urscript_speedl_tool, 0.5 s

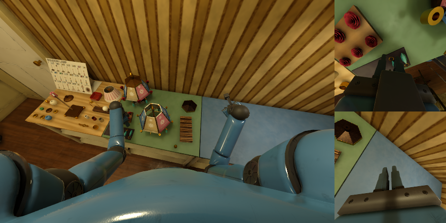R 402 609 416, 28 74 62, 75 -57 33, 13. L -328 818 402, 4 100 -7, 67 -8 -74, 25. Base. Camera 884, 0 84 54, 100 0 0

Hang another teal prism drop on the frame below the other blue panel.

speedl(in_tool([0.000, 0.000, 0.000, 0.00, 0.00, 0.00]), a=5) # right
rq_move(220) # right
speedl(in_tool([-0.084, 0.042, 0.004, -0.05, -0.41, -1.00]), a=5) # left
rq_move(187) # left
set_base([0.000, 0.000, 0.000])
